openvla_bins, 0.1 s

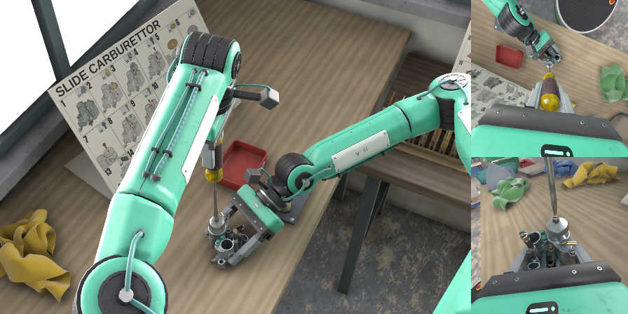R -26 179 1206, -72 70 2, -58 -61 54, 75. L -40 -7 1014, -1 65 76, -31 72 -62, 31. Base. Camera 1053, -1 -65 -76

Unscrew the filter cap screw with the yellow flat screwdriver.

128 128 128 128 128 128 152 128 128 129 128 154 158 0 128 128 128
